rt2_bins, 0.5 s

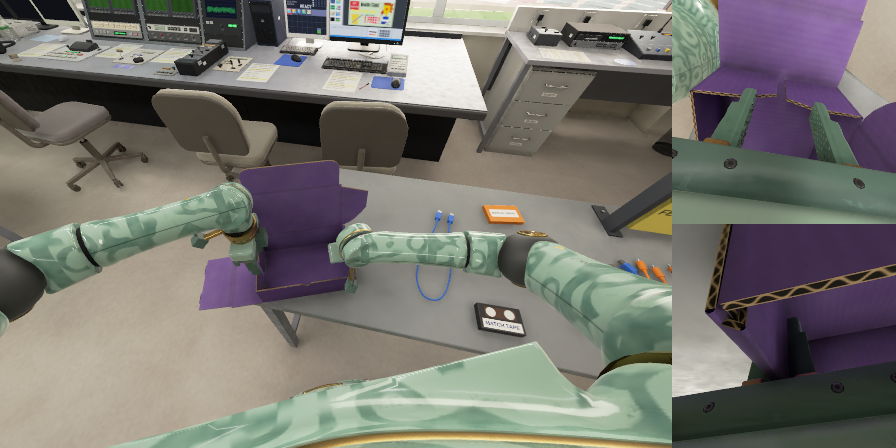R 459 -115 28, 44 -2 -90, 3 100 -1, 9. L 456 125 87, 1 1 -100, 100 -8 1, 54. Base. Head -11 53. Camera 122 -14 627, 60 -12 -79, -20 -98 0

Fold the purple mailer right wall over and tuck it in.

0 132 128 130 128 112 128 234 128 128 128 128 128 128 128 128 128 128 128 128
